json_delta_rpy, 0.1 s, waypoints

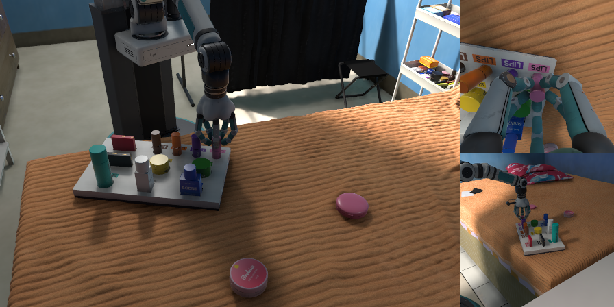R 724 -164 738, 0 0 -100, 100 0 0, 28, tips 0 -22 145, 20 -8 145, 12 18 145, -13 18 145, -21 -6 145. Base. Camera 1506 -735 1398, -63 50 -59, 62 79 1

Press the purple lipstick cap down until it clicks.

{"arm": {"position": {"x": 0.0, "y": 0.0, "z": 2.0}, "rotation": {"roll": 0.0, "pitch": -0.1, "yaw": -0.5}, "grip": 0.20, "thumb": {"thumb_x": 0.0, "thumb_y": -0.5, "thumb_z": 0.0}, "index": {"index_x": 1.9, "index_y": -0.6, "index_z": 0.6}, "middle": {"middle_x": 1.5, "middle_y": 2.0, "middle_z": 1.0}, "ring": {"ring_x": -1.0, "ring_y": 2.0, "ring_z": 1.0}, "little": {"little_x": -1.8, "little_y": -0.7, "little_z": 0.8}}, "base": {"forward": -0.3, "left": 0.3, "turn_left": 0.0}}
